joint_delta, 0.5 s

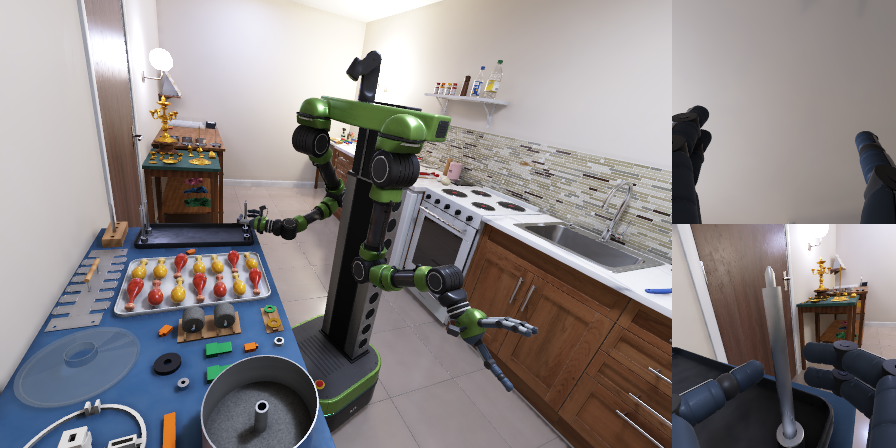R joints -9 -48 127 78 49 16, 270 -412 91, 20 -98 4, -98 -20 -1, 31, tips 0 -24 129, 12 23 131, -12 23 131. L joints 78 -8 131 1 -69 -1, 191 731 190, 22 97 8, 2 8 -100, 126, tips 0 75 145, 12 -74 147, -12 -74 147. Torso joints 523. Base. Camera 864 795 652, -65 -66 -39, -75 65 15

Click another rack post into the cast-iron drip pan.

R397496497471614503497t500501501i500499500m500499500 B500500500
